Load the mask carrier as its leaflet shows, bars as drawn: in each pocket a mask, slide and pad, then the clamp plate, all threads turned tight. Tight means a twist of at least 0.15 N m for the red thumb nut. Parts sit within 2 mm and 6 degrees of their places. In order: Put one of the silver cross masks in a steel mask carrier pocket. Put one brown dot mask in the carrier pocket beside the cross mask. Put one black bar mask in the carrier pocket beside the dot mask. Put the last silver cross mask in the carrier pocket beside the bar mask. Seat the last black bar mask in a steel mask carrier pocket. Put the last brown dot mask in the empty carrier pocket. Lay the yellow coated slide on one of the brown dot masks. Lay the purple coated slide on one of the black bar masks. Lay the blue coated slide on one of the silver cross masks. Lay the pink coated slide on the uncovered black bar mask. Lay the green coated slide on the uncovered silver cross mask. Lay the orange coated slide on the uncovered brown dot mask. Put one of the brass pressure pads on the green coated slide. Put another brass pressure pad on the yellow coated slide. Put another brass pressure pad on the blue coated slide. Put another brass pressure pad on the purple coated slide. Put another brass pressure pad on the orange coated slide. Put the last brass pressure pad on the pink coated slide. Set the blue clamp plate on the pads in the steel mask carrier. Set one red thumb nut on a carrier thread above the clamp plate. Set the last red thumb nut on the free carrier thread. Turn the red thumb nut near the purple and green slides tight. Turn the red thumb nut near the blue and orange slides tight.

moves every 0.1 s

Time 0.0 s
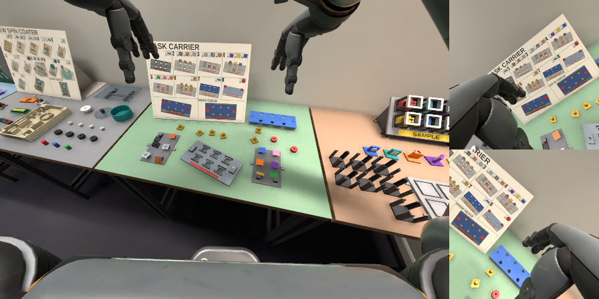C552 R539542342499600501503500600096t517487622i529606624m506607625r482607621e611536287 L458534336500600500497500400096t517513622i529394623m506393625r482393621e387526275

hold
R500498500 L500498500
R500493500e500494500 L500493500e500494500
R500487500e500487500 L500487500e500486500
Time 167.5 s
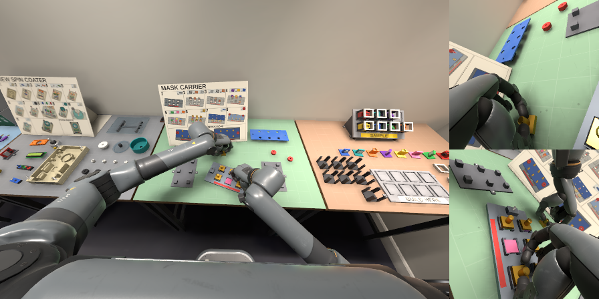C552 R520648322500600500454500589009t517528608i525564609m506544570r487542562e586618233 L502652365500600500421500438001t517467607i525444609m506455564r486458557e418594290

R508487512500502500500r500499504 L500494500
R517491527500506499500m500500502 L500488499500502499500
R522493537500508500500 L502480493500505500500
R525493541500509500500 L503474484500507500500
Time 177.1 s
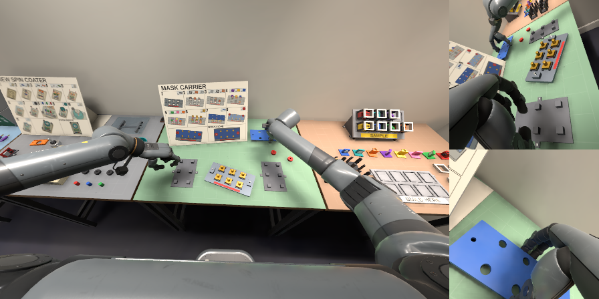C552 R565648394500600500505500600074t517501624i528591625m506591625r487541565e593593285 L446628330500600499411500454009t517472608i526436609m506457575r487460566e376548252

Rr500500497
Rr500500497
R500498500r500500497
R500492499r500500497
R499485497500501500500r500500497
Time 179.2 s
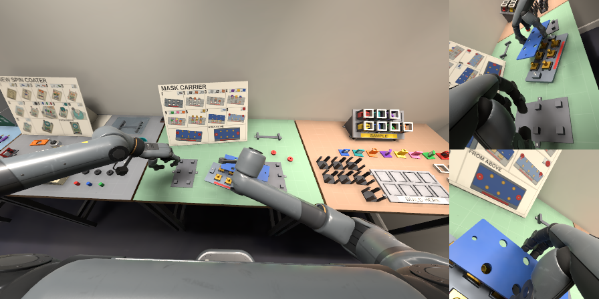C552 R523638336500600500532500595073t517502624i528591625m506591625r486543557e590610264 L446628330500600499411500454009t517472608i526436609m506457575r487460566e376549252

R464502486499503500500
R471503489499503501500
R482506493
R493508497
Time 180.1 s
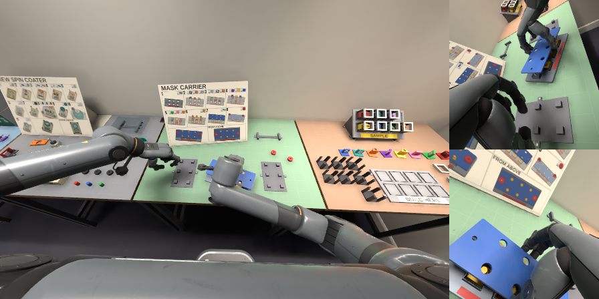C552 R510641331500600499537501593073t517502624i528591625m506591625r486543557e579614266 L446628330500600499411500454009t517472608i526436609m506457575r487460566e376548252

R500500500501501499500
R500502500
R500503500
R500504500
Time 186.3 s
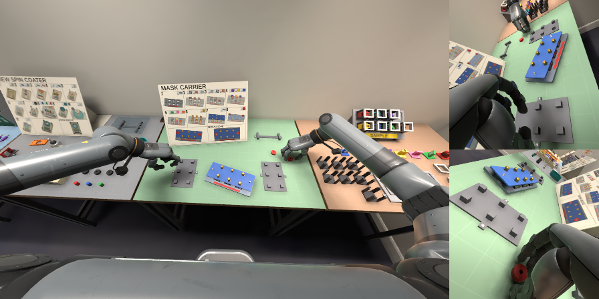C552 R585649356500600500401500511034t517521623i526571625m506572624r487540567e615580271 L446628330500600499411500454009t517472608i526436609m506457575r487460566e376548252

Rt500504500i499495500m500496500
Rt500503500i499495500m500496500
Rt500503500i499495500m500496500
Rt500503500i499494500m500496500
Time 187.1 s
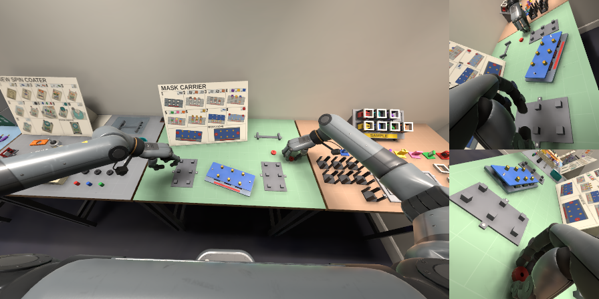C552 R585649356500600500401500511021t517525624i525563625m506562624r487540567e615580271 L446627330500600499411500454009t517472608i526436609m506457575r487460566e376548252

Rm500498500
Rt500505499i500498499m500500499r500500499
R500499500t501510498i500497499m500499498r500500497
R500493500
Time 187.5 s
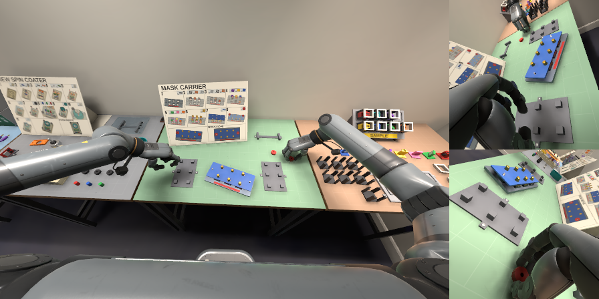C552 R585649356500600500401500511020t517526623i525563624m506562624r487540566e615580271 L446627330500600499411500454009t517472608i526436609m506457575r487460566e376548252

R497484499t501507499i500497500m500497499r500500497
R487476497r500500497
R475473495i500496499r500500497e507489496
R463479493t500506499r500500497e505492498
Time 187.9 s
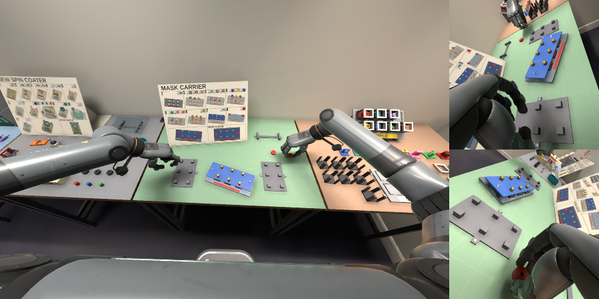C552 R579640355501600500401501511019t517527623i525563625m506562624r487541562e617577270 L446628330500600499411500454009t517472608i526436609m506457575r487460566e376548252

R453488491
R448495490r500500497
R447498491
R448500491
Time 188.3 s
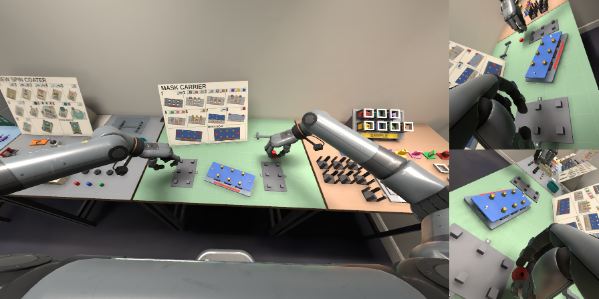C552 R558637351501600500401501511019t517527623i525562624m506562624r487541559e616578271 L446627330500600499411500454009t517472608i526436609m506457575r487460566e376548252

R448500490r500501499
R448500490
R448500490
R448500490r500501499
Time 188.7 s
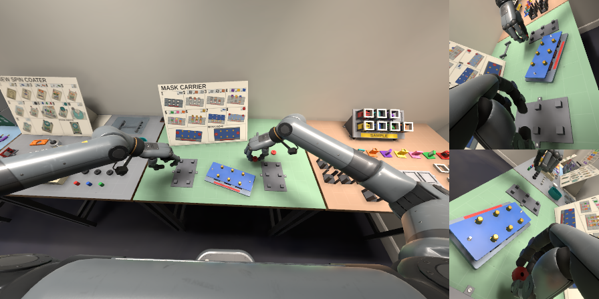C552 R537637347501600500401501511019t517527623i525562624m506562624r487541558e611583276 L446627330500600499411500454009t517472608i526436609m506457575r487460566e376548252

R448500491e481508516
R448500490
R448499490
R449500490
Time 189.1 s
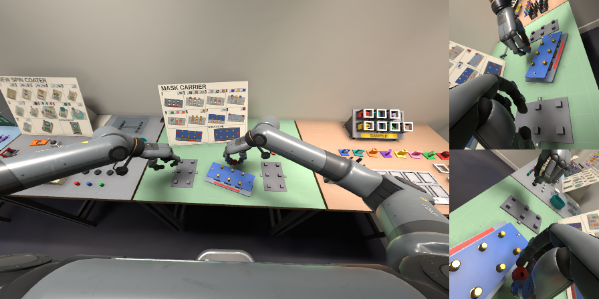C552 R511637343501600500401501511019t517527623i525562624m506562624r487542557e601587283 L446628330500600499411500454009t517472608i526436609m506457575r487460566e376549252

R452500491
R458501493
R467503494
R479506496
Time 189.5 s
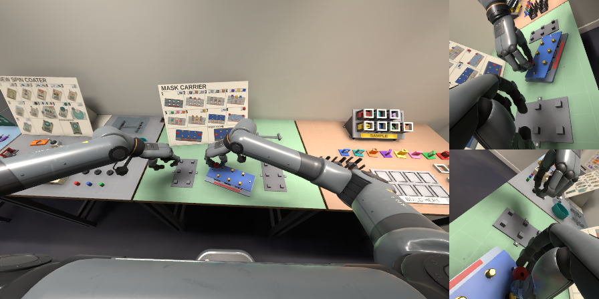C552 R493638339501600500401501511019t517527623i525562624m506562624r487542557e590591289 L446628330500600499411500454009t517472608i526436609m506457575r487460566e376549252

R491508498
R498506499
hold
R500500500
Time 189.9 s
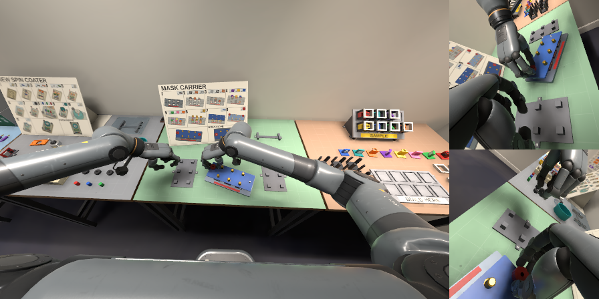C552 R490640339501600500401501511019t517527623i525562624m506562624r487542557e588592289 L446628330500600499411500454009t517472608i526436609m506457575r487460566e376549252

hold
hold
R499499500
R498499500
R498499501
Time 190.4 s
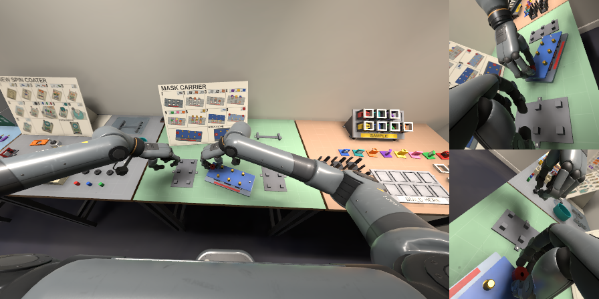C552 R489640339500600500401500511019t517527623i525562624m506562624r487542557e587592289 L446628330500600499411500454009t517472608i526436609m506457575r487460566e376549252

R498499501499500501500
hold
R500500500500500500500
hold
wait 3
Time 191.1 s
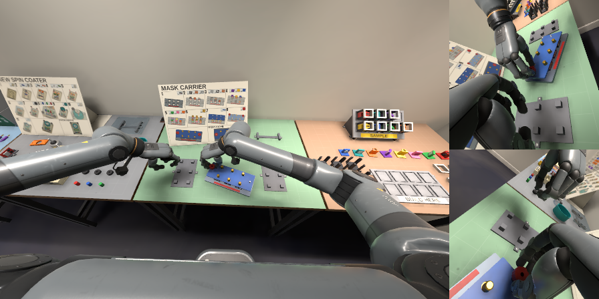C552 R489640339500600499401500511019t517527623i525562624m506562624r487542557e587592289 L446628330500600499411500454009t517472608i526436609m506457575r487460566e376549252

R500500500501500499500
R500502500
R500503499500500500500
R500504499
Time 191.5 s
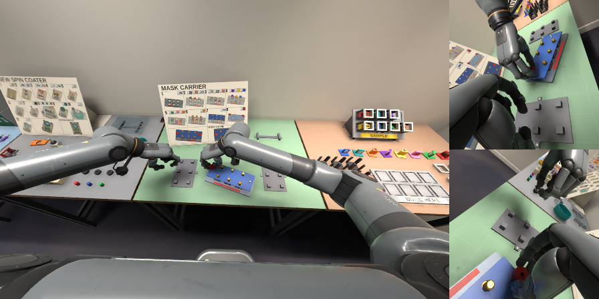C552 R489641339501600500401501512019t517527623i525562624m506562624r487542557e587593289 L446628330501600499411500454009t517472608i526436609m506457575r487460566e376549252

R500504500
R500504500
R500504500
hold
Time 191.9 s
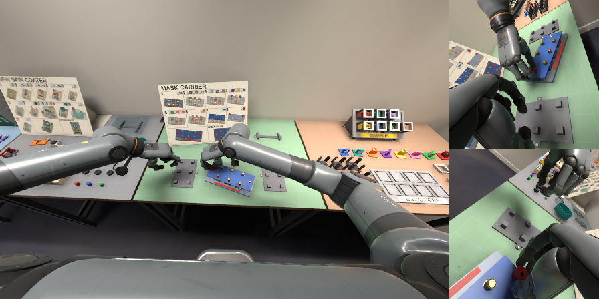C552 R489642339500600500401500511019t517527624i525562624m506561624r487542557e586593289 L446628330500600500411500454009t517472608i526436609m506457575r487460566e376549252

R500500500t501508498
Ri500496499
R500500500r500501500
hold
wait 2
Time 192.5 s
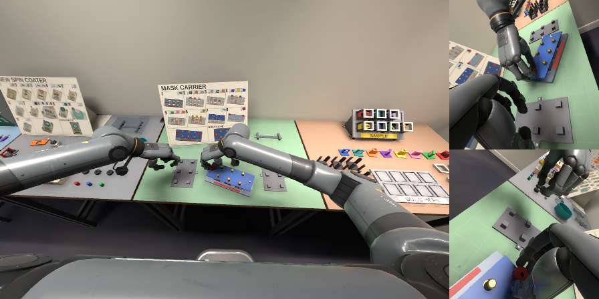C552 R489642339501600500401501511019t517527623i525562624m506561624r486543557e587593289 L446628330500600499411500454009t517472608i526436609m506457575r487460566e376549252

R499500500500505500500t501506499i500497499m500498500
R499500500500510500500
R500500500500514500500t501507498
R500500501500517500500t501509498i500496499m500498499
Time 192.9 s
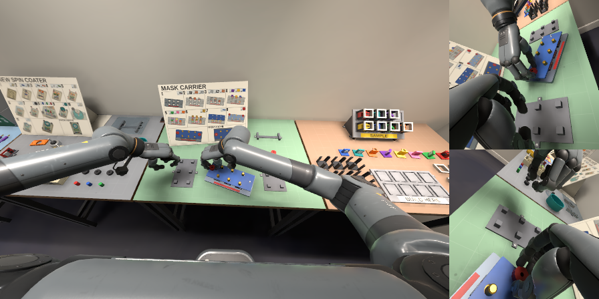C552 R489642339501600500404501528019t517527623i525562624m506561625r486543557e587595287 L446628330500600499411500454009t517472608i526436609m506457575r487460566e376549252

R500500500500518500500t501507498i500497499
R500500500500518500500
R500500501500518500500t501507499
R500500501501518500500t501505499m500499499
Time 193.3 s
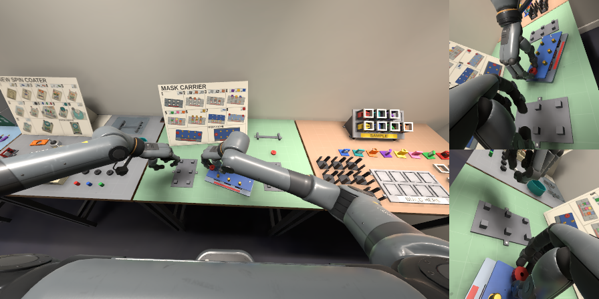C552 R489642339500600500415500553019t517526623i525562624m506561624r486543557e587600282 L446628330500600499411500454009t517472608i526436609m506457575r487460566e376549252

R500500501501516500500t500502500i500499500m500499500
R500500500500514500500t500499500i500501500m500501500
R500500500500508500500i500502500m500502500
Rt500498500i500502500m500502500
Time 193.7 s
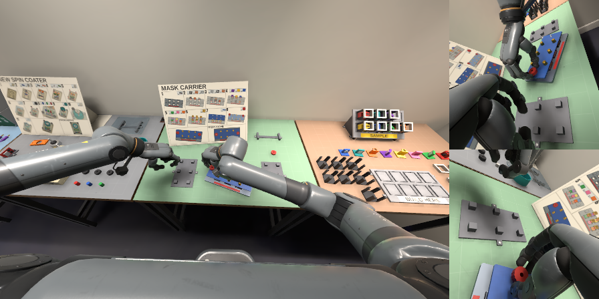C552 R489642340500600500425500566022t516525623i525564624m506563624r486543557e585604278 L446628330501600499411500454009t517472608i526436609m506457575r487460566e376549252

R500500500t500498500i500503500m500503500
Rt500495499i501506500m500507500r500499501
Rt500496500i501506500m500508500r500499505
Rt501498500i500505500r500497507
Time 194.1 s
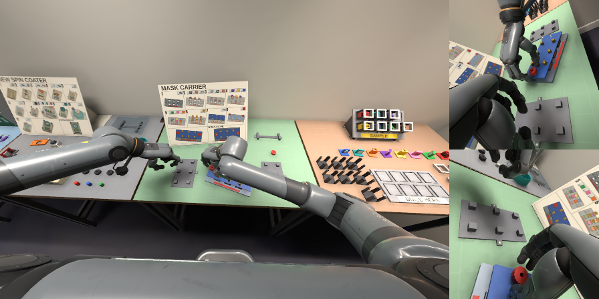C552 R489642340500600500425500566033t516521623i526570624m506570624r487542560e585604279 L446628330500600499411500454009t517472608i526436609m506457575r487460566e376549252

R500499500i500504500m500504500r500498507
R500493500t501500500m500503500r500499505
R503487501i500502500
R516488505500496499500t500499500r500500502
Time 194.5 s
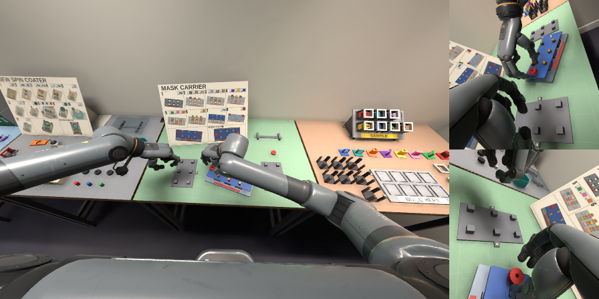C552 R490639340500600500425500566036t517521623i526573624m506574624r487540566e585603279 L446628330501600499411500454009t517472608i526436609m506457575r487460566e376549252

R531492510500492500500
R542496515500489500500
R548499516499488500500
R549500517499488500500
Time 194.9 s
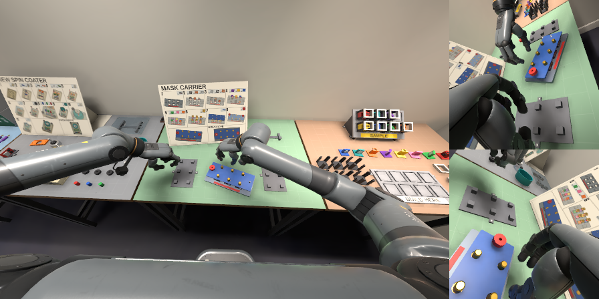C552 R509637346501600500415501552037t517520623i526573624m506574624r487540567e597596279 L446628330501600499411500454009t517472608i526436609m506457575r487460566e376549252

R549500517500488500500
R548499517500488500500
R548500517500488500500
R549500517500488500500
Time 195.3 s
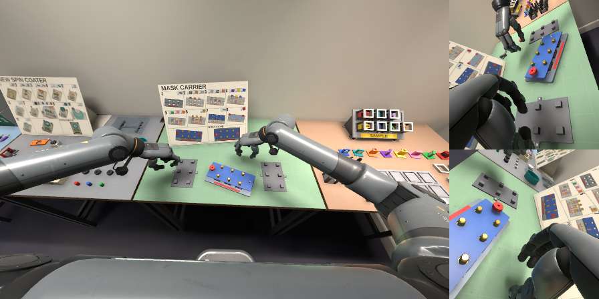C552 R530637354501600500407500536037t517520623i526573624m506574624r487540567e607586277 L446628330501600499411500454009t517472608i526436609m506457575r487460566e376549252

R549500517499488500500
R549500517499488500500
R548501516500488500500
R547502516500488499500
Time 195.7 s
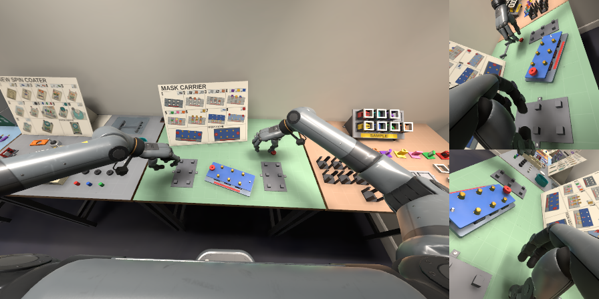C552 R552637361500600500402500518037t517520623i526573624m506574624r487540567e610581278 L446628330501600499411500454009t517472608i526436609m506457575r487460566e376549252

R544505515500488499500
R535510513500490500500
R525515509500492500500
R514515505500495499500
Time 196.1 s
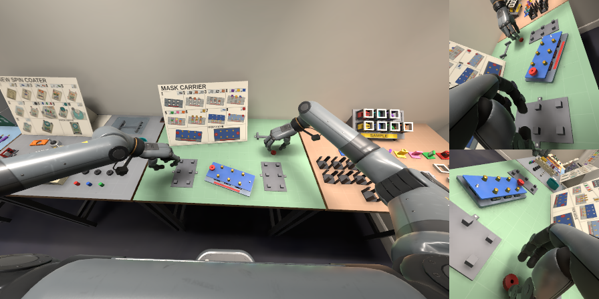C552 R566642366500600500400500504037t517520623i526573624m506574624r487540567e607580282 L446628330500600499411500454009t517472608i526436609m506457575r487460566e376549252

R506513501500497499500
R501507500
R500502500
hold
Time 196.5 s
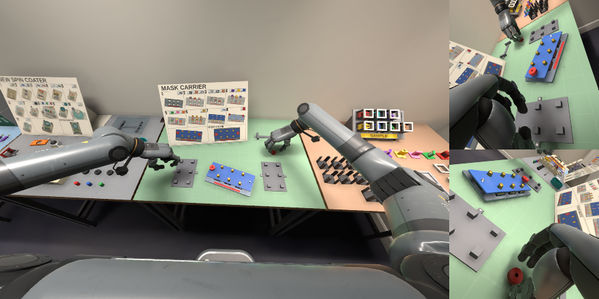C552 R567645366500600499400500502037t517520623i526573624m506574624r487540567e605581284 L446628330500600499411500454009t517472608i526436609m506457575r487460566e376549252

hold
R500504500
R500508500
R500509500
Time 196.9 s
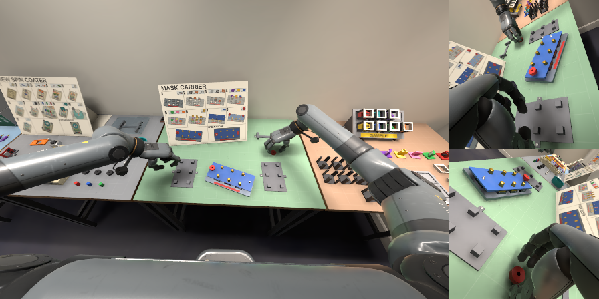C552 R567647366500600499400500502037t517520623i526573624m506574624r487540567e604582284 L446628330500600499411500454009t517472608i526436609m506457575r487460566e376549252

R500508500t500502500i500499500m500498500
R500506500t500505500i500497500m500496500
R500504500m500496500
R500502500t500504500i500497500m500496500
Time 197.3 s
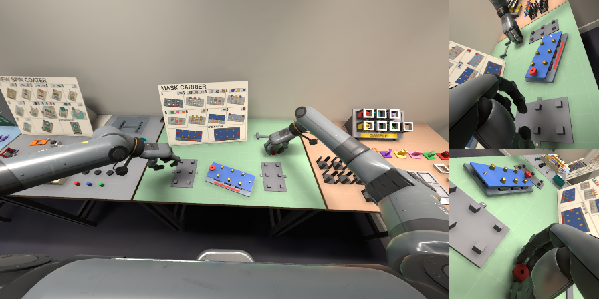C552 R567650366501600499400501502030t517524623i526570624m506570624r487540567e603583284 L446628330500600499411500454009t517472608i526436609m506457575r487460566e376549252

Rt500503500i500497500m500496500
Rt500503500i500497500m500496500
Rt500503500i500497500m500496500
Rt500503500i500497500m500496500
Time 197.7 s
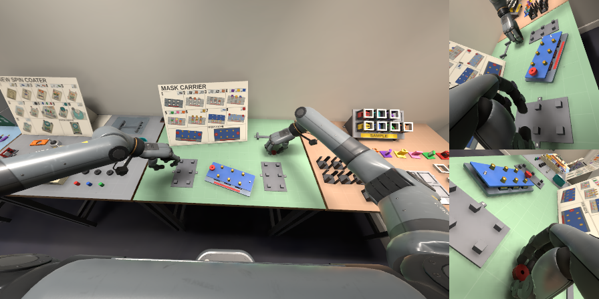C552 R567650366501600499400501502023t517527623i525567624m506565624r487540567e603583284 L446628330500600499411500454009t517472608i526436609m506457575r487460566e376549252

Rt500503500i500497500m500496500
Rt500503500i500497500m500496500
Rt500499500i500497500m500501500
Rt500503499i500501500m500499499
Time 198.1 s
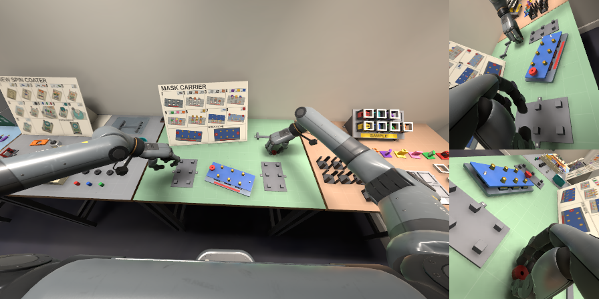C552 R567650366500600499400501502021t517527624i525565624m506564625r487540567e603583284 L446628330500600499411500454009t517472608i526436609m506457575r487460566e376549252

Rt500507499i500499500m500497499r500500498
R500499500500499500500t500508498r500500497
R498494498500498500500
R494488493500497500500t500507499i500496499m500495499r500500497
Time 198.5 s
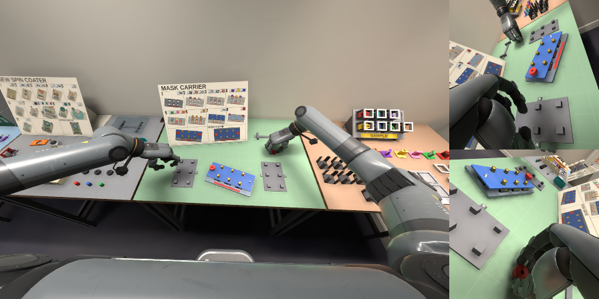C552 R566648365500600500400500500019t517530623i525566625m506564625r487540564e603583284 L446628330500600499411500454009t517472608i526436609m506457575r487460566e376549252

R485488482500493500500i500495499m500495498r500500497
R476490470500490500500e513498487
R470492463500488500500t501508498m500495498r500500497e513498486
R467493459500486500500
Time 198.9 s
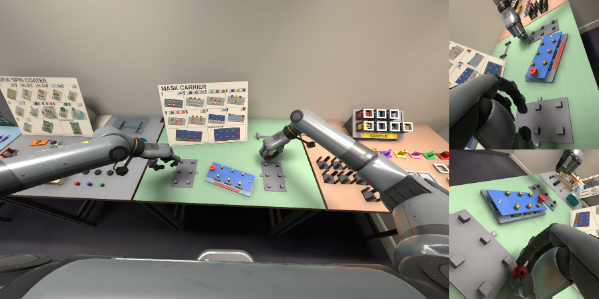C552 R555644352501600500401501484018t517529624i525565625m506563624r487540560e609582279 L446628330501600499411500454009t517472608i526436609m506457575r487460566e376549252

R465494458499485500500t501510497r500500497
R466494459499486500500t501510497i500496499m500495498r500501497
R466494460499486501500
R468494461499487501500
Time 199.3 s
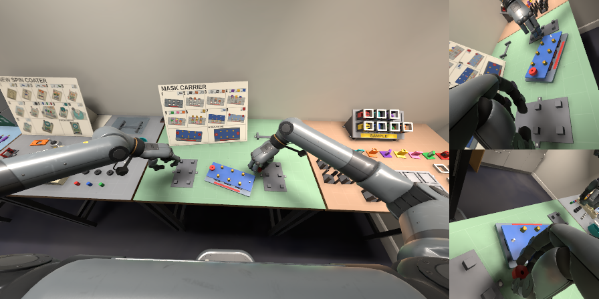C552 R540641334501600500407501463018t517530623i525565625m506563625r487541557e611583275 L446628330501600499411500454009t517472608i526436609m506457575r487460566e376549252

R472494466499489500500r500501499
R478496473500491500500
R485499482500494501500
R491502490499496501500
